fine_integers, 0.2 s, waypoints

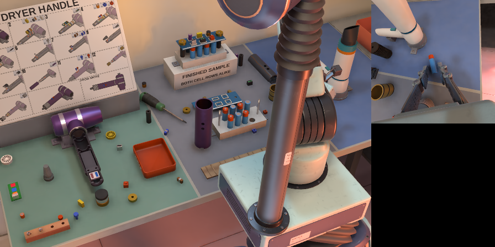R 321 -314 38, 22 -52 -83, -92 -38 0, 29. Base. Camera -633 562 1125, 67 -29 -68, -39 -92 0
32115,-31437,3840,22657,-15149,6998,2890,0,0,0

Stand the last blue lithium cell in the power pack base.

32115,-31438,2840,22661,-15149,7012,2890,-11,-1,1
